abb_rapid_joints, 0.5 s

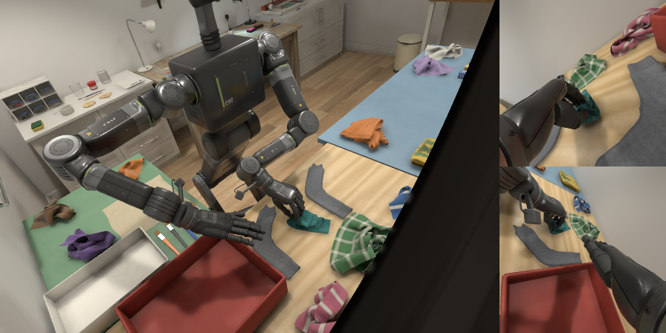R joints 40 90 -56 112 109 -41 -42, 370 -360 959, 4 4 -100, 64 77 6, 28, tips 56 104 74, 26 141 100, 4 153 102, -17 145 97, -40 123 85. L joints 41 -7 -88 86 -15 -105 96, 392 -113 843, 31 9 -95, -91 -24 -32, 2, tips 16 -42 122, 21 -59 124, 4 -59 124, -13 -56 122, -28 -58 109. Torso joints 357. Base. Camera 843 -561 1619, -63 44 -64, 68 72 -17
T_ROB_R: MoveAbsJ [39.9,89.8,-56.2,112.2,109.3,-40.7,-41.8], vmax, fine, tool0;
T_ROB_R: g_MoveTo 28.2;
T_ROB_R: Set_thumb [55.9,103.9,74.4];
T_ROB_R: Set_index [26.1,140.9,100.3];
T_ROB_R: Set_middle [4.5,153.2,102.0];
T_ROB_R: Set_ring [-17.4,144.5,97.2];
T_ROB_R: Set_little [-39.9,123.1,84.8];
T_ROB_L: MoveAbsJ [40.9,-6.8,-88.4,86.0,-15.0,-104.7,96.2], vmax, fine, tool0;
T_ROB_L: g_MoveTo 2.2;
T_ROB_L: Set_thumb [16.1,-41.6,122.1];
T_ROB_L: Set_index [21.1,-58.5,124.2];
T_ROB_L: Set_middle [4.0,-58.9,124.4];
T_ROB_L: Set_ring [-12.7,-55.7,122.1];
T_ROB_L: Set_little [-28.0,-57.7,109.0];
Set_torso [356.8];
Set_base [0.0,0.0,0.0];

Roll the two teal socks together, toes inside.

T_ROB_R: g_MoveTo 28.3;
T_ROB_R: Set_thumb [56.6,103.5,74.3];
T_ROB_R: Set_index [26.5,143.8,96.0];
T_ROB_R: Set_middle [4.4,153.3,101.9];
T_ROB_L: MoveAbsJ [48.8,-4.8,-79.5,87.1,11.0,-103.9,93.8], vmax, fine, tool0;
T_ROB_L: g_MoveTo 0.0;
T_ROB_L: Set_thumb [16.0,-49.2,119.8];
T_ROB_L: Set_index [20.5,-52.6,122.6];
T_ROB_L: Set_middle [4.0,-55.9,123.4];
T_ROB_L: Set_ring [-12.7,-55.6,122.1];
T_ROB_L: Set_little [-27.9,-57.2,109.0];
Set_base [0.2,-0.1,0.0];
